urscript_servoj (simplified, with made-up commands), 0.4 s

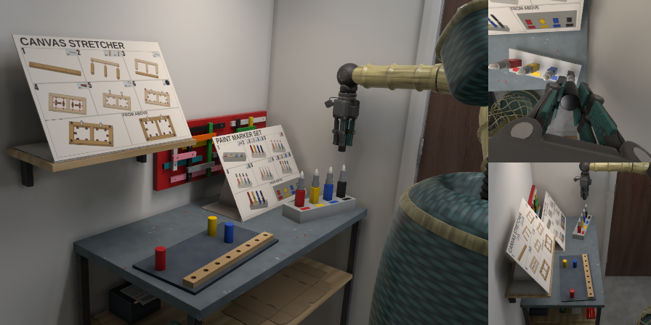R joints 147 49 24 72 -53 -87 11, 769 -621 1057, -1 0 -100, -16 -99 0, 24. Torso joints 468. Base. Camera -167 715 1368, 71 -65 -25, -66 -75 5
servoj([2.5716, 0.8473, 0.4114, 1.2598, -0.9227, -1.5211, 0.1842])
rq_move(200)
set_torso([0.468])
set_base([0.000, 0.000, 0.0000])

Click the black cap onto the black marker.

servoj([2.5550, 0.8647, 0.3874, 1.2900, -0.9372, -1.4669, 0.1864])
rq_move(226)
set_base([0.000, 0.000, -0.0004])
